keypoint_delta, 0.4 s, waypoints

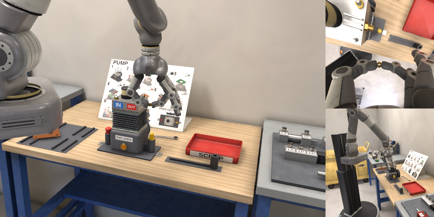R -27 357 1048, 3 100 0, 99 -3 -10, 8, tips 0 -18 157, 30 94 176, 0 13 159, -30 94 176. Base. Camera 1354, 1 33 95, 100 -4 0

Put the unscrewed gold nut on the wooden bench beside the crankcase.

R528555466509499505487500488t500508496i500500500m500487493r500500500 B500500500
